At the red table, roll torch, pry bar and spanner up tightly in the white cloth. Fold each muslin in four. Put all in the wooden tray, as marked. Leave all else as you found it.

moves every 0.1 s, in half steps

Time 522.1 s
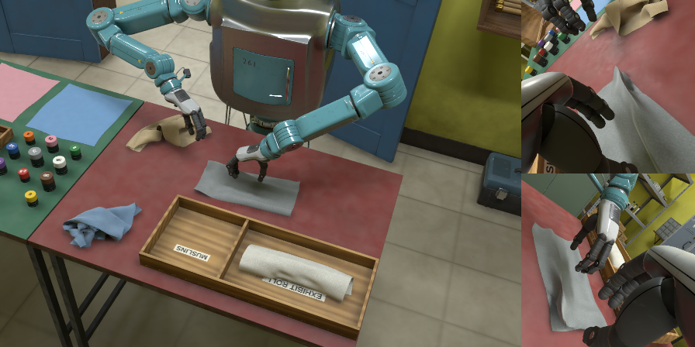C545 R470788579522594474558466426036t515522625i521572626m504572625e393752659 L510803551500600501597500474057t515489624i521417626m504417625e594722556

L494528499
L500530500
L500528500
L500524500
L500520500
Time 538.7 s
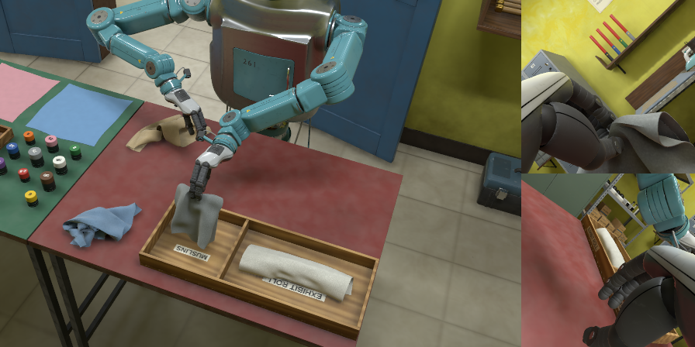C545 R470788579522594474558466426036t515522625i521572626m504572625e393752659 L477770499476570433524571566000t515459622i521444625m505443625e560722558

L491506466496500501500e497540497
L489508460494500502500e492542499
L486508457494500502500
L485506456494500502500
L485508456494500502500
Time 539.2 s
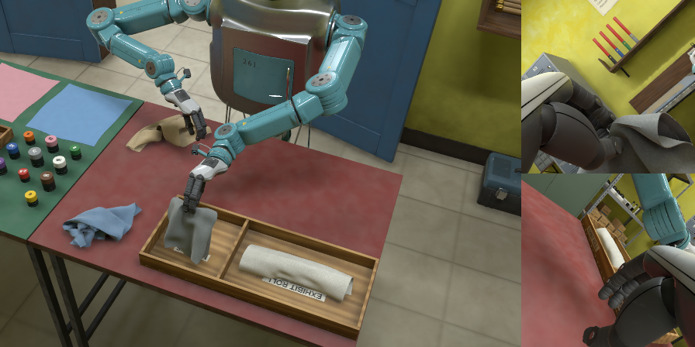C545 R470788579522594474558466426036t515522625i521572626m504572625e392752659 L474771488475567430523574563000t515459622i521444625m505443625e557731558

L486510457494500502500
L488510463494500502500
L490510472
L495516484
L497520493498500501500
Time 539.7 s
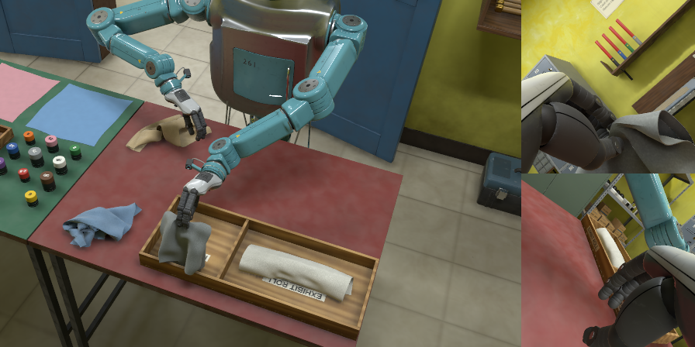C545 R470788579522594474558466426036t515522625i521572626m504572625e392752659 L471774479475565428522576561000t515459622i521444625m505443625e550738561

L499520498
L501520502
L505520506
L505518509
L507516515
